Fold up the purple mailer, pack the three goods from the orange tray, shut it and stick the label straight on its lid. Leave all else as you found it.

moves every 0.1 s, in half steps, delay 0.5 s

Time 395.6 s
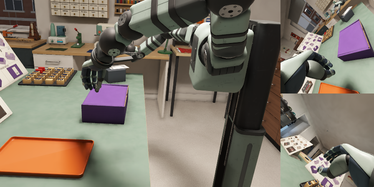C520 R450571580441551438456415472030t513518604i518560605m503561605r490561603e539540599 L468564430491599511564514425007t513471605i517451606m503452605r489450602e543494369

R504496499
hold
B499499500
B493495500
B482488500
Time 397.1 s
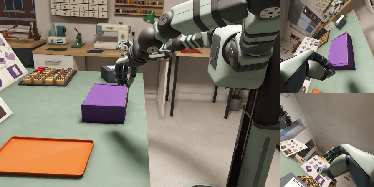C520 R479570605438545436459412477030t513518604i518560605m503561605r490561603e564554611 L498563447490599511564514425007t513471605i517451606m503452605r489450602e572494386

hold
hold
hold
hold
hold
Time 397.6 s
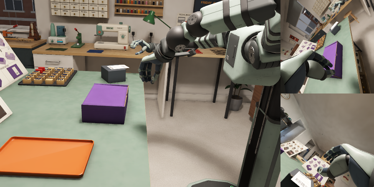C520 R494570614438545436459412477030t513518604i518560605m503561605r490561603e579554619 L513563456490599511564514425007t513471605i517451606m503452605r489450602e586494394

hold
hold
hold
hold
R502502498
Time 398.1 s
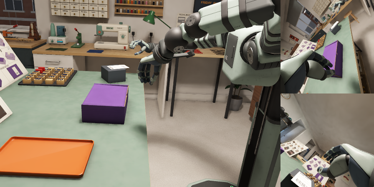C520 R493570613438545436459412477030t513518604i518560605m503561605r490561603e579554619 L512564455490599511564514425007t513471605i517451606m503452605r489450602e586494394

R503526496e496534485
R499556492e499556478
R495574491e498568469
R491576491
R485566488
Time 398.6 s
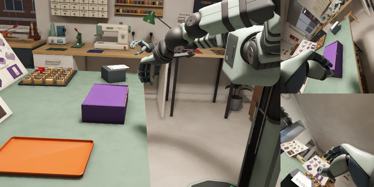C520 R493571613438545436459412477030t513518604i518560605m503561605r490561603e579555619 L512564455491599511564514425007t513471605i517451606m503452605r489450602e586494394

R474542480
R467518477
R466504479
R468500482
R470498482
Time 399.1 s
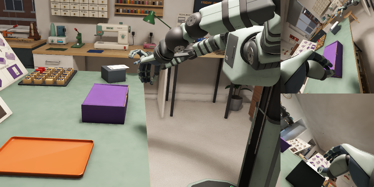C520 R490588611438546436459412477030t513518604i518560605m503561605r490561603e577570611 L512564455491599511564514425007t513471605i517451606m503452605r489450602e586494394

R478498485
R489496490
hold
hold
hold
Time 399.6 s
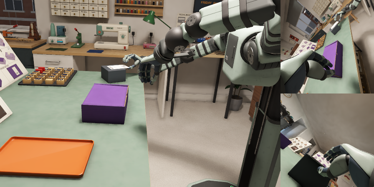C520 R482592606438546436459412477030t513518604i518560605m503561605r490561603e570571604 L512564455491599511564514425007t513471605i517451606m503452605r489450602e586494394

hold
hold
R504498501
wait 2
R504496499
hold
Ri500499500m500499500r500498500
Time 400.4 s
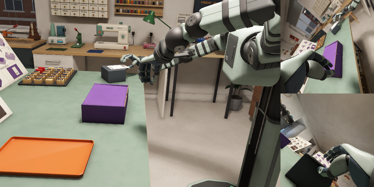C520 R480591605438546436459412477030t513518604i518560605m503561605r490561603e569571603 L512564455491599511564514425007t513471605i517451606m503452605r489450602e586494394

R500498498t500504500i500495500m500496500r500494500
R501498496
R501498496i500495500m500495500r500494500
Rt500503500i500495500m500495500r500494500
Ri500495500r500494500
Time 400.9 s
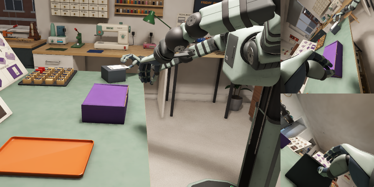C520 R480591605438546436459412477030t513518604i518560605m503561605r490561603e569571603 L512564455491599511564514425007t513471605i517451606m503452605r489450602e586494394

Rt500503500i500495500m500495500r500494499
Rt500503500i500495500m500495500r500494499
Rt500503500i500495500m500495500r500494500
Rt500503500i500495500m500495500
Rt500504500i500494500m500495500r500495500
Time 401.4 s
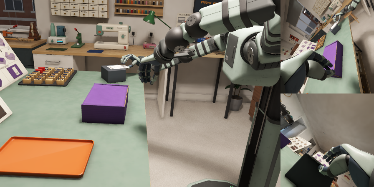C520 R480591605438546436459412477019t513522604i518554605m503555605r490553603e569571603 L512564455491599511564514425007t513471605i517451606m503452605r489450602e586494394

Ri500494500m500495500
R504496499t500504500m500495500
R504482499t500504500
R504464501t500504500e499486508
R504442501t500505500e498476514
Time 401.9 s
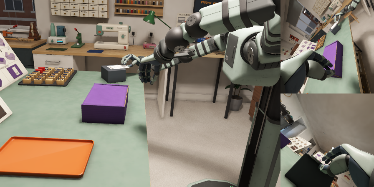C520 R480591605438546436459412477008t513526604i518546606m503548605r490545603e569571603 L512564455491599511564514425007t513471605i517451606m503452605r489450602e586494394

R508426503t500502500i500498500e496468518
R510418501t500506498i500495498m500498499
R510418501t501510496i499491497m500496498r500499499
R506442499t501514494i499491496m500495497r500498499
R505476495
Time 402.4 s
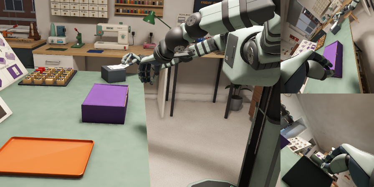C520 R479587604438546436459412477000t513530605i518541605m503542605r490542602e569568605 L512564455491599511564514425007t513471605i517451606m503452605r489450602e586494394

Rt502515495
hold
hold
Ri497491496m501495498
hold
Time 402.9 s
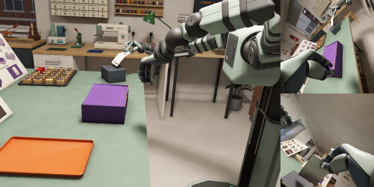C520 R480569605438546436459412477000t512531604i518539604m503542605r490541601e567562607 L512564455491599511564514425007t513471605i517451606m503452605r489450602e586494394

Re508488515
R502496498e517478526
Re518474529
Re519476527
Re519482523
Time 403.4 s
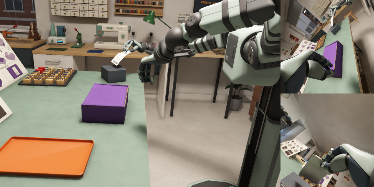C520 R481570605438545436459412477000t512532604i516540605m503541605r490540601e567562607 L512564455491599511564514425007t513471605i517451606m503452605r489450602e586494394

R495496479500502500500e515472522 L494500499
R479494447500504500500e504450519 L479502503
R466496421500508500500 L469504506498502500500
R460498410500510500500 L463504507
R457498401500510500500 L461504507498502498500
